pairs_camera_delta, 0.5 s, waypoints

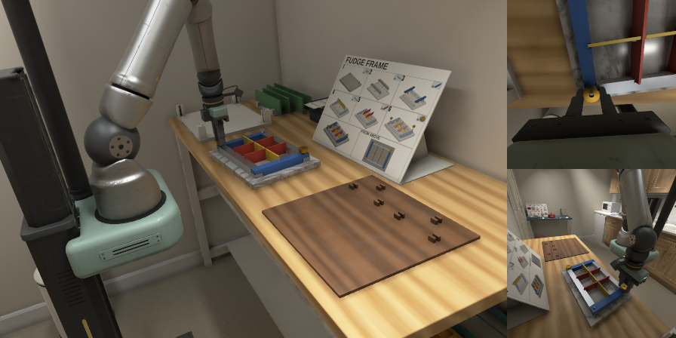R -110 -95 1322, 12 90 42, 42 33 -85, 29. Camera 513, -12 -90 -42

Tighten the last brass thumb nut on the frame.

rotation rx=+3.1 ry=+22.4 rz=+10.4 grip=-29
